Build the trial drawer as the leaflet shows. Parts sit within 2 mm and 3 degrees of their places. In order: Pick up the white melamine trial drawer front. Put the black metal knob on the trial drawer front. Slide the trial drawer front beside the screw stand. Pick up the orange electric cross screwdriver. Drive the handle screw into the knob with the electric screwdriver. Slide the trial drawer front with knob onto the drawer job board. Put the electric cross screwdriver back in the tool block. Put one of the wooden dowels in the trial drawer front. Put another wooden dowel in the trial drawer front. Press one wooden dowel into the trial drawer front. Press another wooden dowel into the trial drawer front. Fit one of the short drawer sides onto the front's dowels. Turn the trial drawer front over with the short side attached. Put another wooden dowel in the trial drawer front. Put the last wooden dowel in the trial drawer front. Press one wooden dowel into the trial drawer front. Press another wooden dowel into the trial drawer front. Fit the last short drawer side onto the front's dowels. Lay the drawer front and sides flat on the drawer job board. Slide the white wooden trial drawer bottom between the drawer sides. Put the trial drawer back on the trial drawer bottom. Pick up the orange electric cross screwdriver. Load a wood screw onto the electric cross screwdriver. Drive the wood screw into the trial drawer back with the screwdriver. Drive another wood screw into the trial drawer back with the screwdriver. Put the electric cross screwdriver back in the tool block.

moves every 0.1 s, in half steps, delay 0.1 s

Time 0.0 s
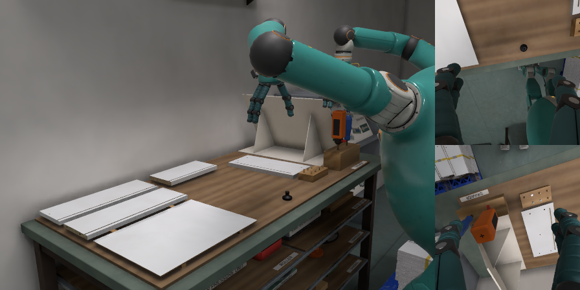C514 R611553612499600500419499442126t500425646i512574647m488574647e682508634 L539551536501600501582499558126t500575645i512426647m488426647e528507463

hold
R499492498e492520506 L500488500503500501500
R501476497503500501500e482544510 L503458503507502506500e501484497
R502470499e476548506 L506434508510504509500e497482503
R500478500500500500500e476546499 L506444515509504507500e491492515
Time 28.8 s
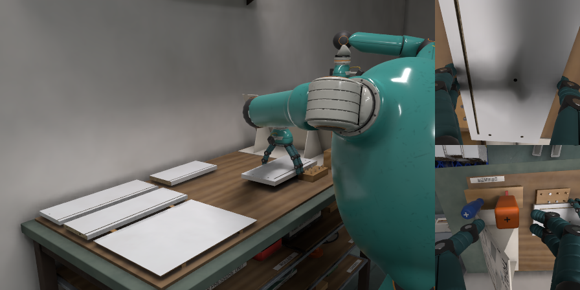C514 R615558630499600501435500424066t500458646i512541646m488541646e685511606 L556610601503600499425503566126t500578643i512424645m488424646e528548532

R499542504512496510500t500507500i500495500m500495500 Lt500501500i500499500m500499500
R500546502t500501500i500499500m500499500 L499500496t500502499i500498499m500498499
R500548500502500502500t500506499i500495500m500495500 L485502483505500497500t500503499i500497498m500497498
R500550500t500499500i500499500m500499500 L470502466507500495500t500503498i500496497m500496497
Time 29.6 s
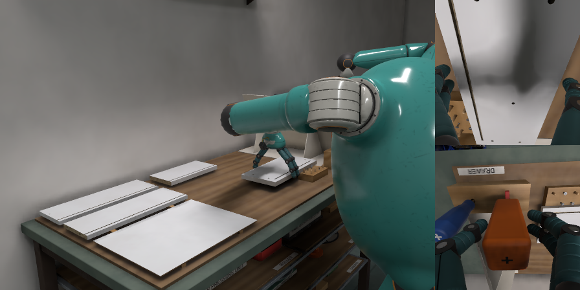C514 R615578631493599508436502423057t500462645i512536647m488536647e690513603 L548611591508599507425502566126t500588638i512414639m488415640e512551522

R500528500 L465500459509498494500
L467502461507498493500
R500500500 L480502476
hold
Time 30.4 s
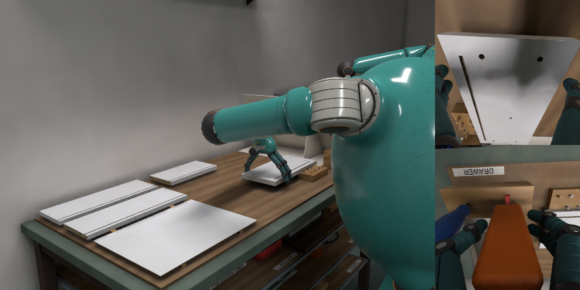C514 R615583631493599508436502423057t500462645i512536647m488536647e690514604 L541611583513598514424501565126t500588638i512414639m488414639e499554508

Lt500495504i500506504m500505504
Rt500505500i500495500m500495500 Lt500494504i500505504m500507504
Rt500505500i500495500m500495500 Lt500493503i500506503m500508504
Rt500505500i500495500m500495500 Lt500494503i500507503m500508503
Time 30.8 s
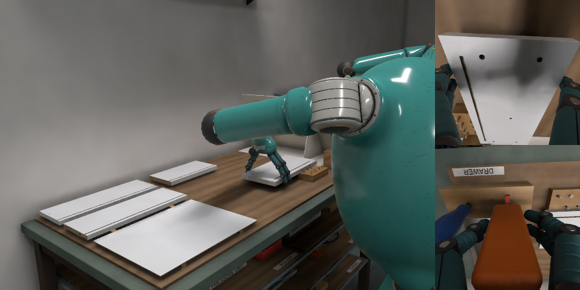C514 R615583631493599508436502423046t500468645i512531647m488531647e690514604 L541611583513598514424501565126t500581642i512420644m488420644e499554508

Rt500505500i500495500m500495500 Lt500500499i500504501m500506502
Rt500501500i500495500m500495500 Lt500498501i500504502m500503501
Ri500499500m500499500 Lt500492503i500507503m500505502
Rt500505499i500497499m500497499 Lt500486505i500510504m500508503
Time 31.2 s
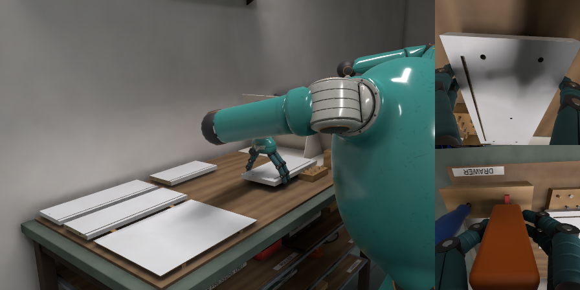C514 R615583631493599508436502423039t500470646i512527647m488527647e690514604 L541611583513598513424501565126t500581642i512423645m488424645e499554508

Rt500511497i500494498m500495498 Lm500509503
Rt500514497i500491498m500492498 Lt500487505i500512504m500510504
Ri500491498 Lm500511504
Rt500512497i500490498m500491498
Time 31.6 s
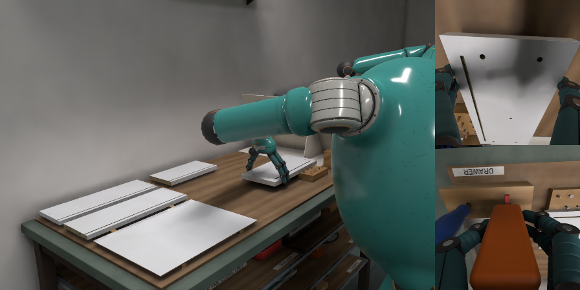C514 R615583631493599508436502423037t500472645i512527647m488527646e690514604 L541611583513598514424501565126t500578643i512423645m488424645e499554508

Rm500490498 Li500511504m500510504
hold
hold
hold
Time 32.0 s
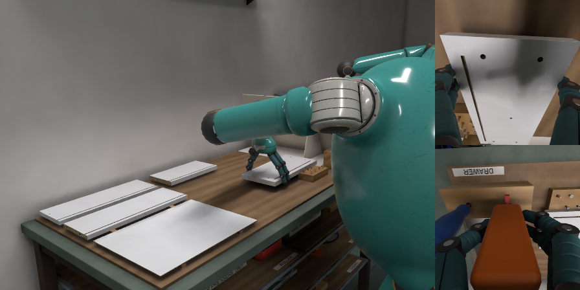C514 R615583631493599508436502423037t500473645i512527647m488526647e690514604 L541611583513598514424501565126t500579643i512424645m488424646e499554508

hold
L500502502
hold
hold
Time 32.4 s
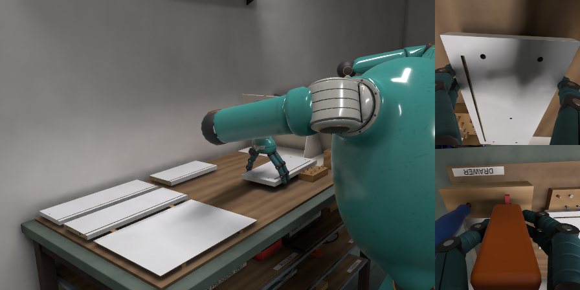C514 R615583631493599508436502423037t500473645i512527647m488526647e690514604 L541611583513598514424501565126t500579643i512424645m488424646e499554508

hold
Rt500520493i500483495m500484495
R500496500t500531486i500475491m500475491
R500474500t500534484i500473490m500473490
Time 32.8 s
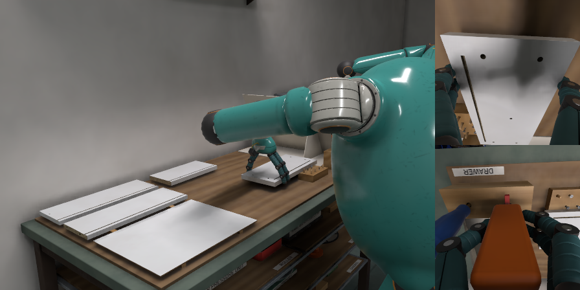C514 R615583631493599508436502423036t500473645i512527647m488526646e690514604 L541611583513598514424501565126t500579643i512424645m488424646e499554508

R500448502t500534484i500472490m500472490
R500436502
R498434500 Lt500486505i500510504m500509503
R489436492
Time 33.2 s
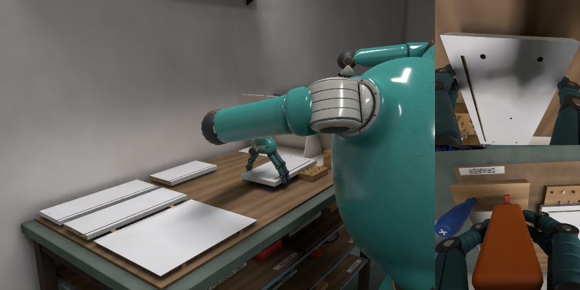C514 R615573631493599508436501423035t500474645i512527647m488526646e690513603 L541611583513598514424501565126t500579643i512424645m488424646e499554508

R475442481
R452466465
R432488449e449504531
R423498441
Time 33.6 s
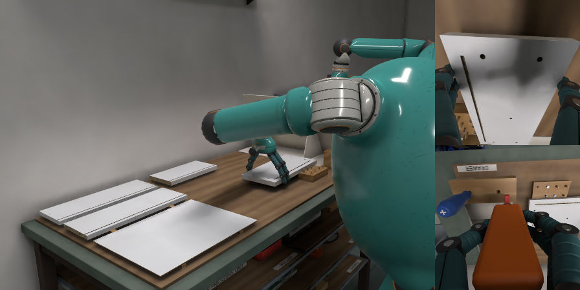C514 R607563625493599508436501423035t500474645i512526647m488526646e686512606 L541611583513598514424501565126t500578643i512423645m488424645e499554508

R423498441500500502500
R425498441
R429500446 L500500500
R441516456
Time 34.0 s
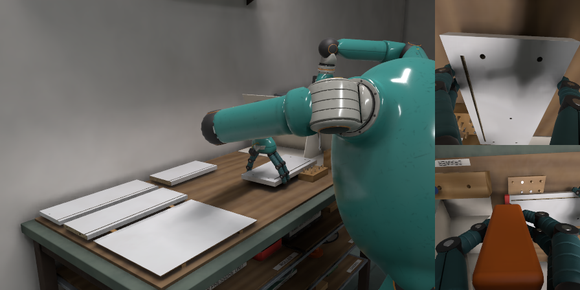C514 R591563612492599508436501423035t500474645i512526647m488526646e671514613 L541611583513598514424501565126t500578643i512423645m488424645e499554508

R461532468
R483542485498498502500
R495540495 L500500500
R500526500
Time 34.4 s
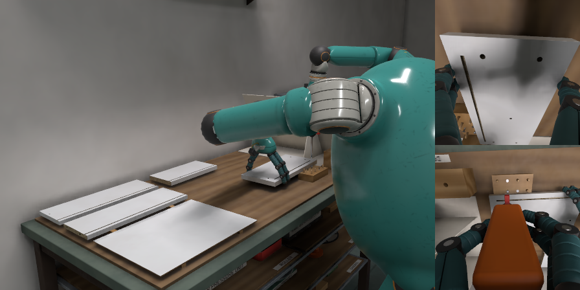C514 R583571606492599507437500423035t500474645i512526647m488526646e661518617 L541611583513598514424501565126t500578643i512423645m488424645e499554508

hold
hold
hold
R504502499498500500500
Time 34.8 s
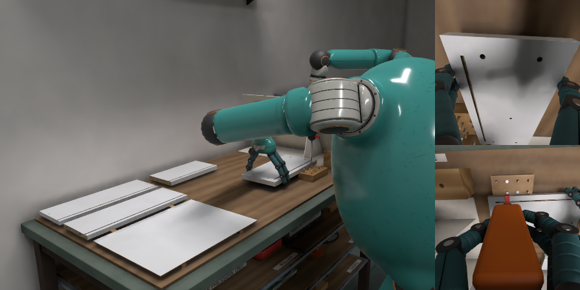C514 R583573606492599507437500423035t500474645i512526647m488526646e662519617 L541611583513598514424501565126t500578643i512423645m488424645e499554508

R506506499 L500498498
R504504499498500500500
hold
L500498500
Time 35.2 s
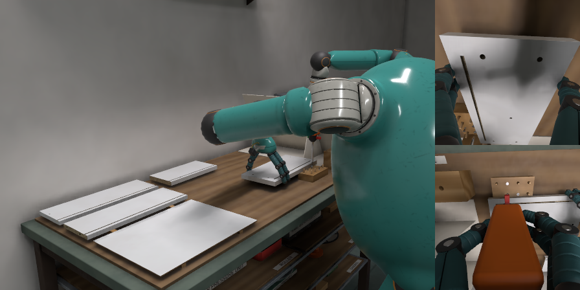C514 R584574606492600505437499423035t500474645i512526647m488526646e662520617 L541611583513598514424501565126t500578643i512423645m488424645e499554508

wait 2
Lt500485505
hold
R498500500
R498504498
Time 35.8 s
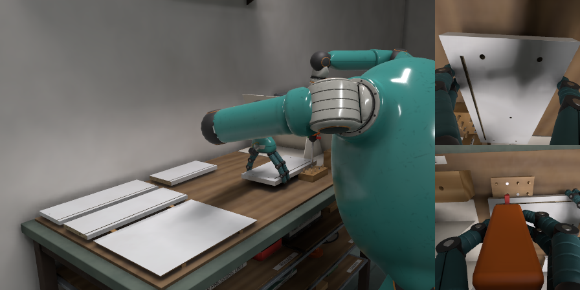C514 R584574606492600505437499423035t500474645i512526647m488526646e662520617 L541611583513598513424501565126t500578643i512423645m488424645e499554508

R500508498
R500510500
R500510500
R500508500
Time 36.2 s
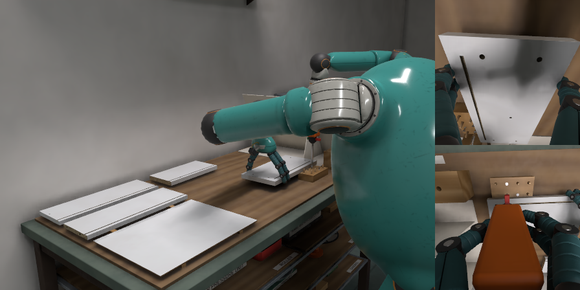C514 R584576606492600505437499423035t500474645i512527646m488526646e662520617 L541611583513598513424501565126t500578643i512423645m488424645e499554508

R502494500
R502480500
R500468500
R498462500e501478496
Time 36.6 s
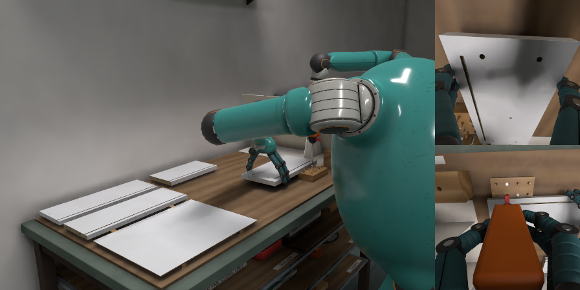C514 R584575606492600505437499423035t500474645i512527647m488526646e662520617 L541611583513598513424501565126t500578643i512423645m488424645e499554508

R500456500
R500450500
R500468498
hold
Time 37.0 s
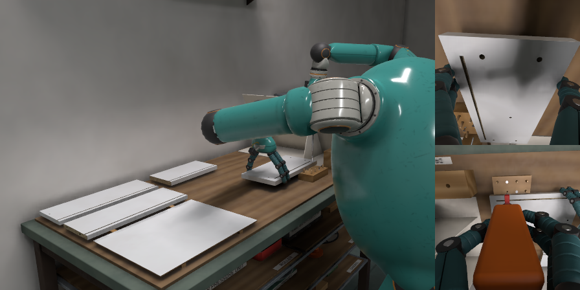C514 R584566606492600505437499423035t500474645i512527647m488526646e662516616 L541611583513598513424501565126t500578643i512423645m488424645e499554508

R500498500
hold
hold
R464498495
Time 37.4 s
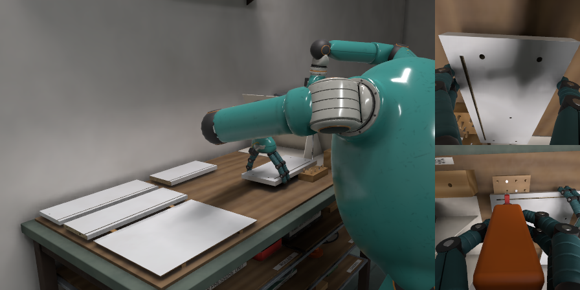C514 R584564606492600505437499423035t500474645i512527647m488526646e662515616 L541611583513598513424501565126t500578643i512423645m488424645e499554508

R428496493 L500500498
R414496492 L500500498500502500500
R414496490t500533485i500471489m500472489 L500500498
R416496491
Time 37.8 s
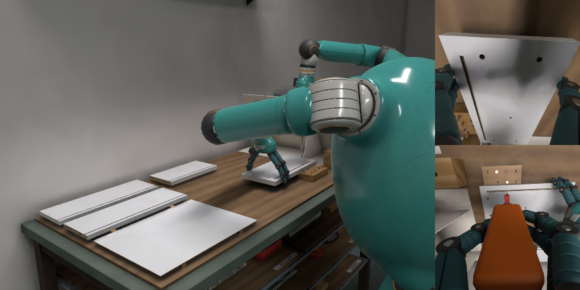C514 R572564605492600505437499422035t500474645i512527647m488526646e648517618 L541611583513598513424501565126t500578643i512423645m488424645e499554508

R420496491 L500500498
R436508492
R456518494
R480514498e484502497
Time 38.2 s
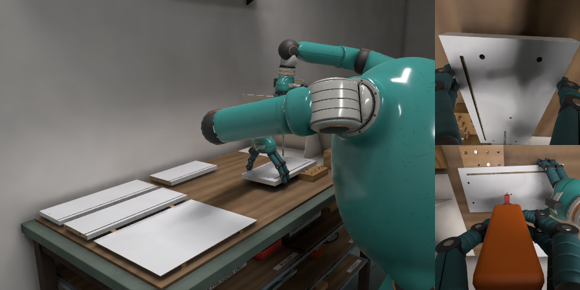C514 R555564603493600505437499423035t500474645i512527647m488526646e631519617 L541611583513598513424501566126t500578643i512423645m488424645e499554508

Re498494498
hold
hold
hold
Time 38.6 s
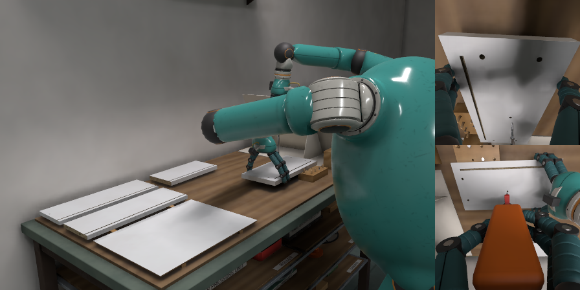C514 R552566603492600505437499423035t500474645i512526647m488526646e629519617 L541611583513598513425501566126t500578643i512423645m488424645e499554508

hold
L500498498
hold
hold
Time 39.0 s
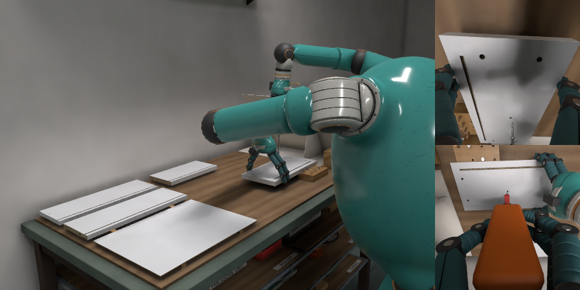C514 R552567603492600505437499423035t500474645i512526647m488526646e629519617 L541611583513598513425501566126t500578643i512423645m488424645e499554508

hold
R501500494502500500500
R502502490
R501502492502500500500 L502498500
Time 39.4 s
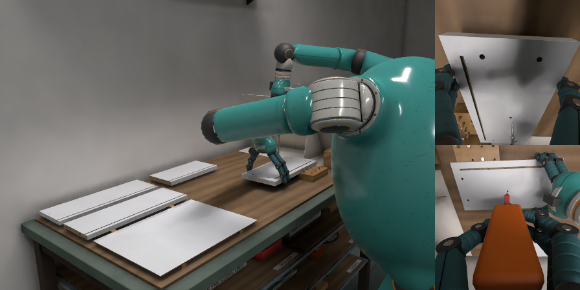C514 R552567602492600505437499423035t500474645i512526647m488526646e629519617 L541611582513598513424501566126t500578643i512423645m488424645e499554508

hold
hold
L500500500
hold
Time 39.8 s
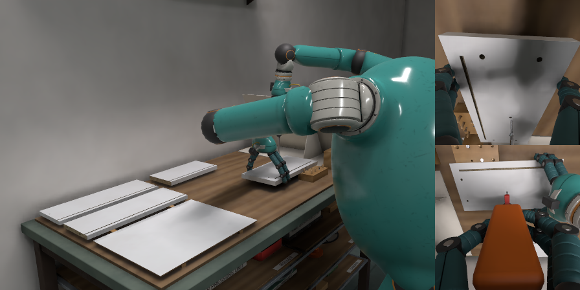C514 R552567601492599506437500423035t500474645i512526647m488526646e629519617 L541611582513598513424501566126t500578643i512423645m488424645e499554508

hold
hold
hold
hold
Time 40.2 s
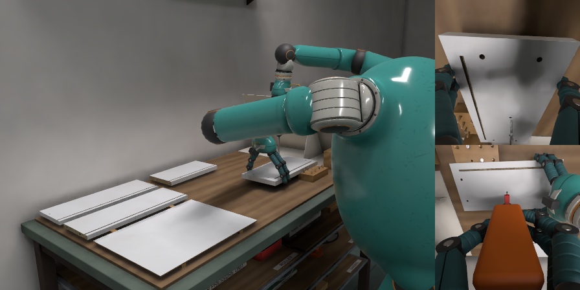C514 R552567601492599506437500423035t500474645i512526647m488526646e629519617 L541611582513598513425501566126t500578643i512423645m488424645e499554508

L500500502i500510504
hold
hold
hold
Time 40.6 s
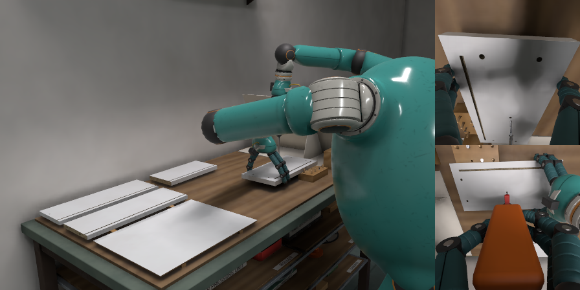C514 R552567601492599506437500423035t500474645i512526647m488526646e629519617 L541611583513598513425501566126t500577644i512422645m488423645e499554508

R500500500
hold
R502500500
hold
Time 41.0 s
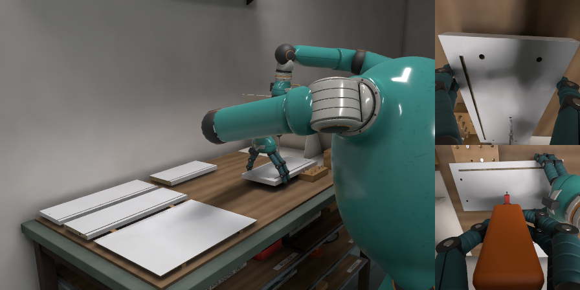C514 R552567601492599506437500423035t500474645i512526647m488526646e629519617 L541611583513598513425501566126t500577644i512422645m488423645e499554508

hold
R500498500
hold
hold
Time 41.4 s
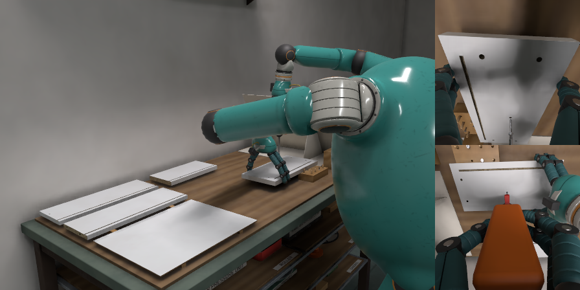C514 R553568601492599506437500423035t500474645i512526647m488526646e629519617 L541611583513598513425501566126t500577644i512422645m488423645e499554508

R500500500
R500504500
R500506500
R500506498
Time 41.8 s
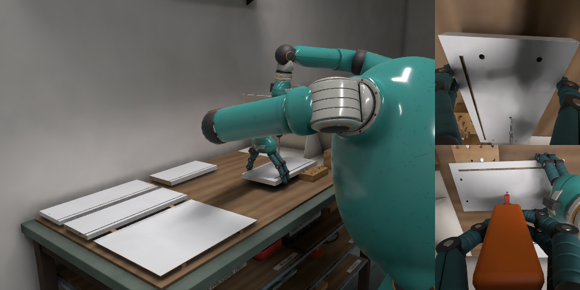C514 R552568602492599506437500423035t500474645i512526647m488526646e629520617 L541611583513598513425501566126t500577644i512422645m488423645e499554508

R500506498
R500506500 L498500500
R500508500
R500510500
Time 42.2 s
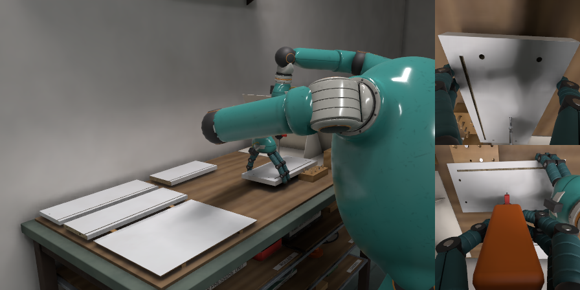C514 R552570601492599506437500423035t500474645i512527647m488526646e629520617 L541611583513598513425501566126t500577644i512422645m488423645e499554508

hold
hold
hold
hold
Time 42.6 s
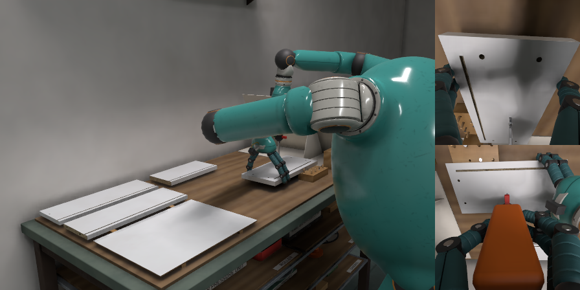C514 R552572601492599506437500423035t500474645i512526647m488526646e629521617 L541611583513598513425501566126t500577644i512422645m488423645e499554508

hold
hold
R500502500
R500506500
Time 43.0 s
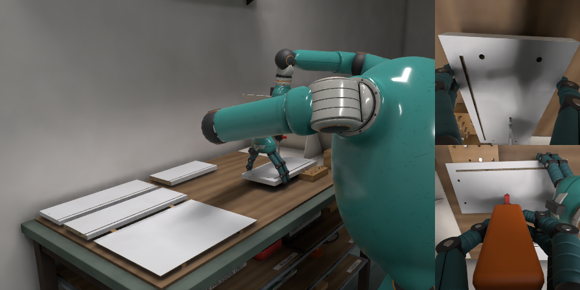C514 R552572601492599506437500423035t500474645i512526647m488526646e629521617 L541611583513598513425501566126t500577644i512422645m488423645e499554508

R500508500
R500506500
R502508498
R502508498
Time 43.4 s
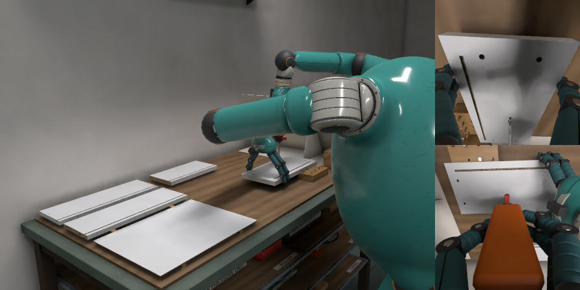C514 R552573602492599506437500423035t500474645i512527646m488526646e629522617 L541611583513598513425501566126t500577644i512422645m488423645e499554508

hold
R500508502
Rt500532486
R502510500
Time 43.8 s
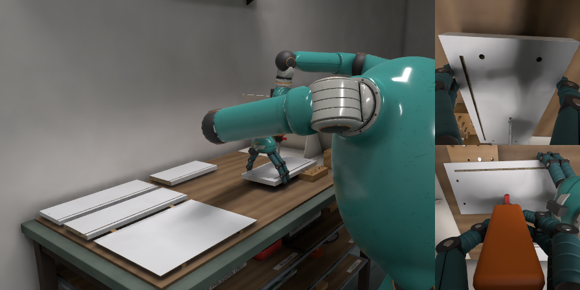C514 R552573601491599506437500423035t500474645i512526646m488526646e629522617 L541611583513598513425501566126t500577644i512422645m488423645e499554508

hold
hold
hold
hold
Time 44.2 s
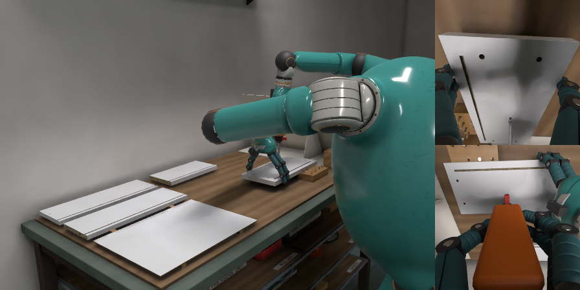C514 R552573601491599507437500422035t500474645i512526646m488526646e629522617 L541611583513598513425501566126t500577644i512422645m488423645e499554508

R502510500
hold
hold
hold
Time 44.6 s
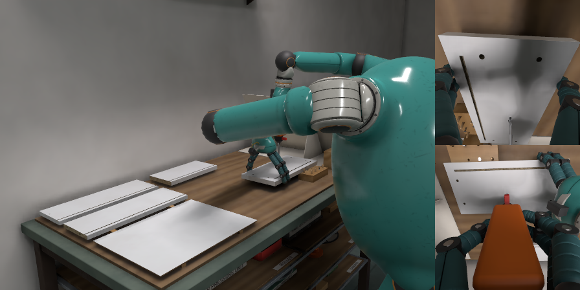C514 R552573601491599507437500422035t500474645i512526646m488526646e629522617 L541611583513598513425501566126t500577644i512422645m488423645e499554508

R500510500
hold
R502510500
hold
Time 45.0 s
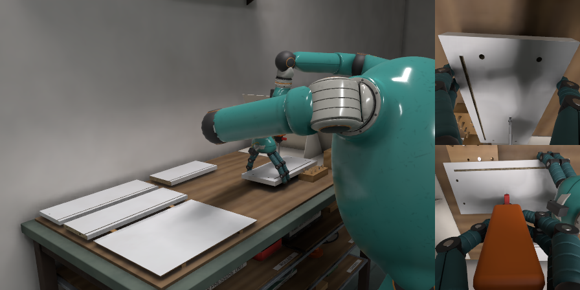C514 R552573601491599507437500422035t500474645i512526646m488526646e629522617 L541611583513598513425501566126t500577644i512422645m488423645e499554508

hold
hold
hold
hold
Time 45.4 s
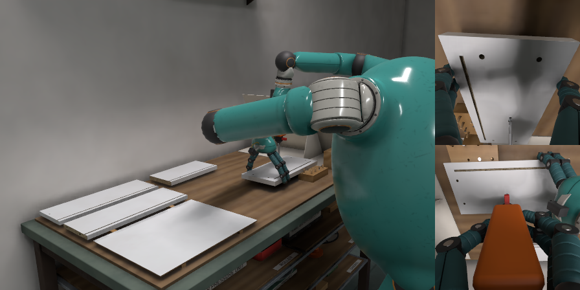C514 R552573601491599507437500422035t500474645i512526646m488526646e629522617 L541611583513598513425501566126t500577644i512422645m488423645e499554508

hold
hold
hold
hold
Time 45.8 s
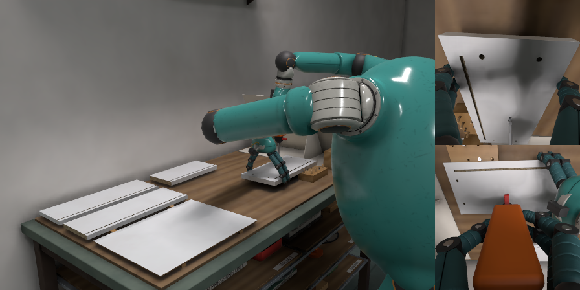C514 R552573601491599507437500422035t500474645i512526646m488526646e629522617 L541611583513598513425501566126t500577644i512422645m488423645e499554508

hold
hold
hold
hold
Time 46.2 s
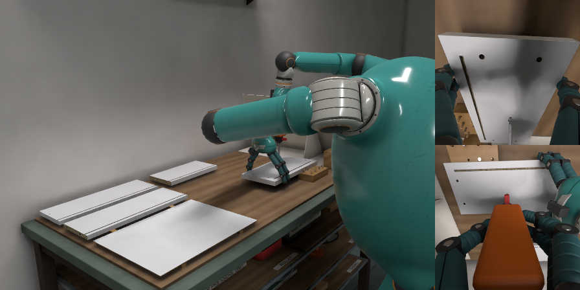C514 R552573601491599507437500422035t500474645i512526646m488526646e629522617 L541611583513598513425501566126t500577644i512422645m488423645e499554508

hold
hold
hold
hold
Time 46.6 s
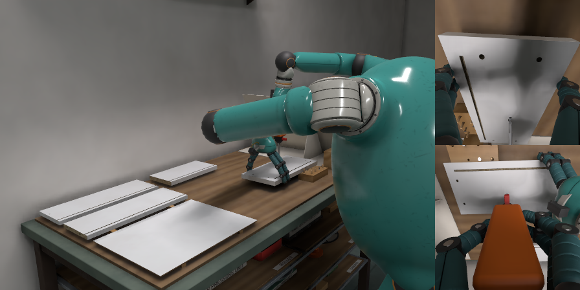C514 R552574601491599507437500422035t500474645i512526646m488526646e629522617 L541611583513598513425501566126t500577644i512422645m488423645e499554508

hold
hold
hold
hold
